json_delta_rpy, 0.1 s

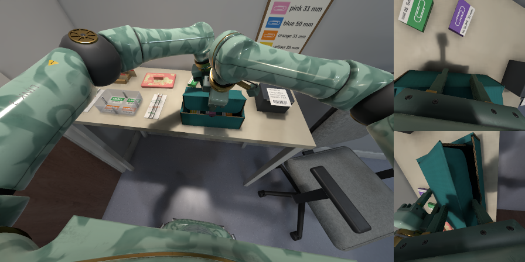R 559 -3 116, 42 11 -90, -90 0 -43, 57. L 682 2 61, 15 -26 -95, -3 -97 26, 51. Base. Camera 203 9 434, 56 7 -83, 12 -99 0

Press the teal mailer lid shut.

{"right": {"position": {"x": -4.7, "y": 0.1, "z": -0.5}, "rotation": {"roll": -0.1, "pitch": 2.1, "yaw": 0.2}, "grip": 0.59}}
